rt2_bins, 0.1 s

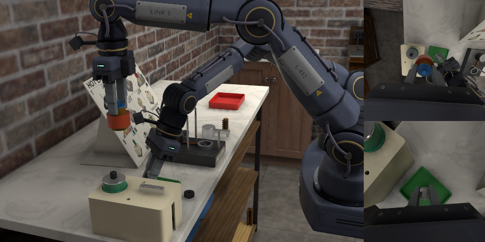R 549 249 50, 31 29 -91, 68 -74 0, 22. L 577 334 271, 0 0 -100, 0 -100 0, 35. Base. Camera 132 1123 555, 32 -88 -34, -94 -34 -3

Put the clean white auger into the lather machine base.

0 128 127 138 128 128 128 255 128 128 128 128 128 128 254 128 128 128
